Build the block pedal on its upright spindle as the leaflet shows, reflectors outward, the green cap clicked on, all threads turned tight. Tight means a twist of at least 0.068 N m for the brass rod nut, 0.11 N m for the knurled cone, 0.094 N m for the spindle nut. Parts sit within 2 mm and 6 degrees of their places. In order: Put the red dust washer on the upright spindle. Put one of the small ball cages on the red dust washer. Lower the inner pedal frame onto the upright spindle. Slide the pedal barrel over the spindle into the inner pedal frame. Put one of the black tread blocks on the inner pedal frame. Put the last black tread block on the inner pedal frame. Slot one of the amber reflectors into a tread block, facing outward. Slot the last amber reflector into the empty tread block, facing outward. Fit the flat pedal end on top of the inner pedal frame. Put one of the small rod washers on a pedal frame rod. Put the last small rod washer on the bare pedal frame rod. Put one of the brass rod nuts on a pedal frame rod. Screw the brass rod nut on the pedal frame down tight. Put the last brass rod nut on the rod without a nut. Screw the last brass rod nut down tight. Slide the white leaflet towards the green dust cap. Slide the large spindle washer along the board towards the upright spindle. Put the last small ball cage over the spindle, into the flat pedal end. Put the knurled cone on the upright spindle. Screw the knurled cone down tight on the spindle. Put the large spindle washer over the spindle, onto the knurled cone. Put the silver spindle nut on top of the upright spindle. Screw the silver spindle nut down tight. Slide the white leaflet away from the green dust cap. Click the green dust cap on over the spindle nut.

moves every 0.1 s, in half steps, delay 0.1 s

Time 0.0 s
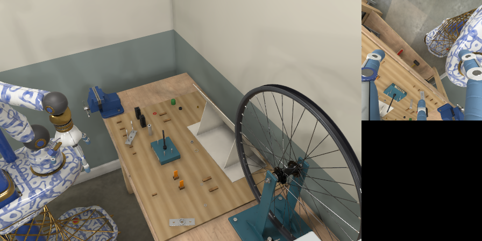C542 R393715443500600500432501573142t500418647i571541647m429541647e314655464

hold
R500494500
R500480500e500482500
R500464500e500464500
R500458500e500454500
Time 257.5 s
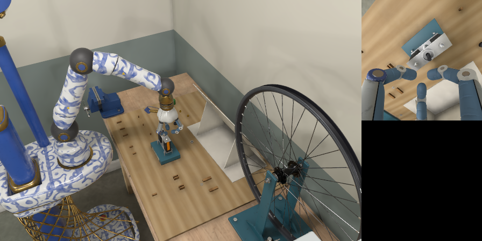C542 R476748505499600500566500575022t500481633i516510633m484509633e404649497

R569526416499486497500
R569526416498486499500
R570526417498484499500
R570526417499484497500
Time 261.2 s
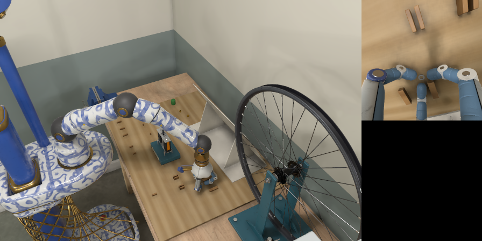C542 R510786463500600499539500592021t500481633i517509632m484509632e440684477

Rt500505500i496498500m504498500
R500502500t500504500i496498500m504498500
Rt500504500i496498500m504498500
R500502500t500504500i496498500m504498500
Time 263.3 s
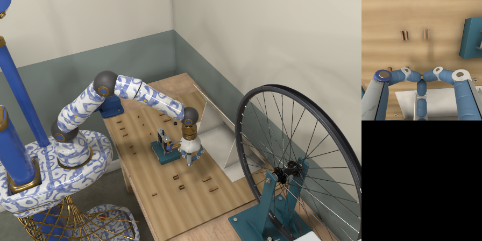C542 R497760478501600499510501599006t500490632i510506632m490506632e423661483

R427466584501474503500
R430468583501474503500
R437470573501476503500
R444474563501478503500
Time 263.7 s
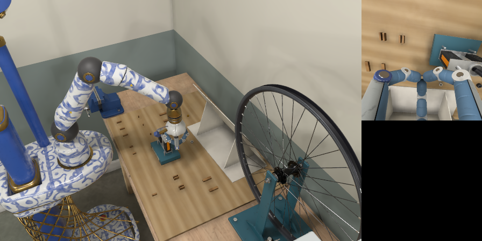C542 R482753495501600499491501600006t500490632i510506632m490506632e410651489

R459482548501486503500
R472488533
R487494516502498501500
hold
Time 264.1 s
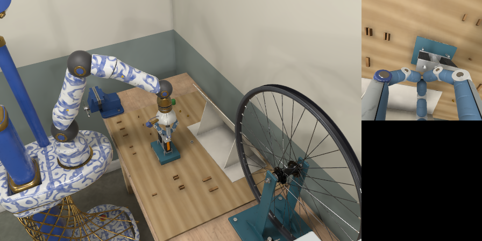C542 R472749505500600499480501598006t500490632i510506632m490506632e402647492

hold
hold
R500502500
R498506499
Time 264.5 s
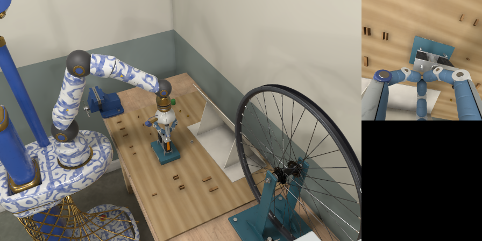C542 R472748506500600500480500598006t500490632i510506632m490506632e401647492

R496510498
R496510495
R496510495
R497510496
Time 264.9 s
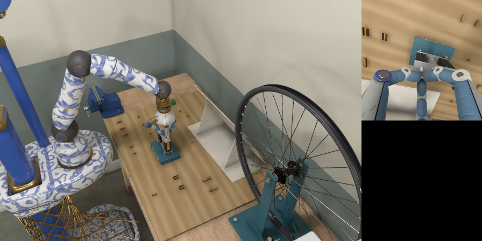C542 R471750506500600500480500598006t500490632i510506632m490506632e402647491

R499508497
R498506499
R498506499
R500506500
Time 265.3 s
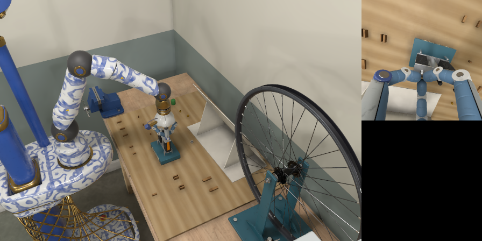C542 R471752505500600500480500598006t500490632i510506632m490506632e402647491

hold
R500502500
R500504500
R500504500
